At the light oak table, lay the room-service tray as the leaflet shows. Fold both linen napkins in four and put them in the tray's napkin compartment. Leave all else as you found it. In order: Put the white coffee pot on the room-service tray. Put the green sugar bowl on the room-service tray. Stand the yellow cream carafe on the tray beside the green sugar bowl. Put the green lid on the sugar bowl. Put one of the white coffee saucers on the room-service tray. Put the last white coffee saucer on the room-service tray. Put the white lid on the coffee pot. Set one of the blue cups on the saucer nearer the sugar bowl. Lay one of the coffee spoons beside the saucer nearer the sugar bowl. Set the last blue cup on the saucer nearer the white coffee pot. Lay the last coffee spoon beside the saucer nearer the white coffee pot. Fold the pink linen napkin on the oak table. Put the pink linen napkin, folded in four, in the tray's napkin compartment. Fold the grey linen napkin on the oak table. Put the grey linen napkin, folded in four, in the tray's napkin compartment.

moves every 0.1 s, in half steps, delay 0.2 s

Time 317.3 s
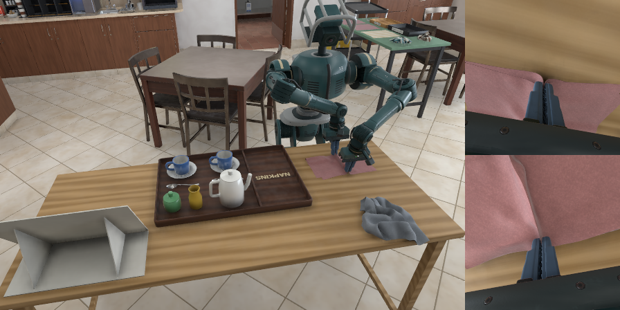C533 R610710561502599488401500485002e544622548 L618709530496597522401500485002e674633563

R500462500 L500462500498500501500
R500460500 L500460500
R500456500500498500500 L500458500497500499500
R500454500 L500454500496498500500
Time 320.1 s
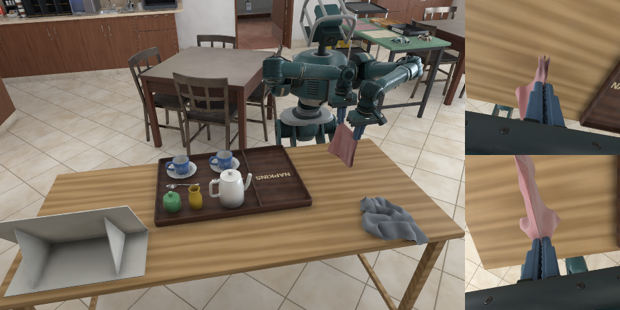C533 R610667557502599488402500480002e534602556 L618667526497599514402500480002e676610568

hold
hold
hold
hold
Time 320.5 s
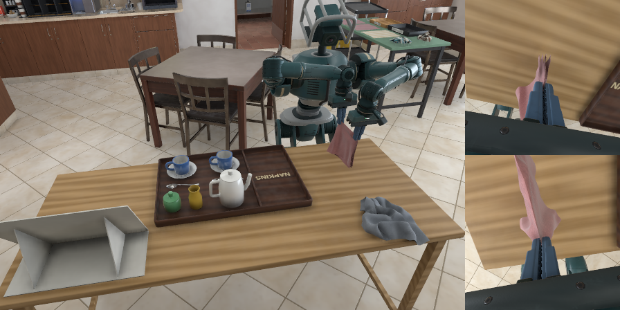C533 R610667557502599488402500480002e534602556 L618667526497599514402500480002e676610568

hold
R503506492500498500500 L505506492500498500500
R510512486 L510512486
R513518478500498500500 L514518480497496499500
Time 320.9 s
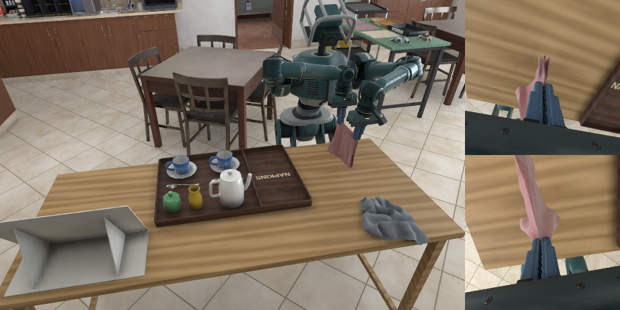C533 R610667557502599488402500480002e534602556 L619667526497599514402500480002e676610568

R516522475500496500500e515510494 L518522474
R519526471500496500500 L521524471498496501500
R520526469500496500500 L520526469498496501500
R520526469499496498500 L522526468497496499500
